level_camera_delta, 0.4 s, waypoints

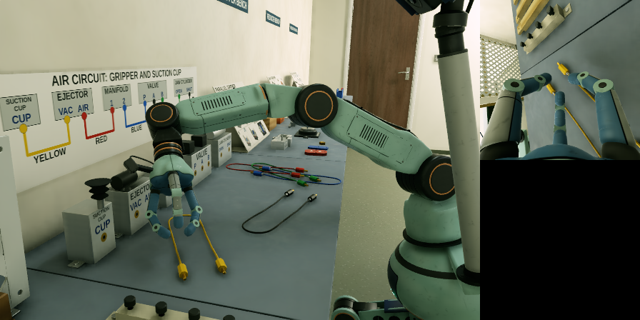R -117 302 649, 21 65 -73, -19 76 62, 31, tips 0 -24 147, 20 12 147, -20 12 147. Base. Camera 371, 0 26 97, 100 0 0

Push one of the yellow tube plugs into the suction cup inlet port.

R500512500500500500501i500500500m500500500 B499500500
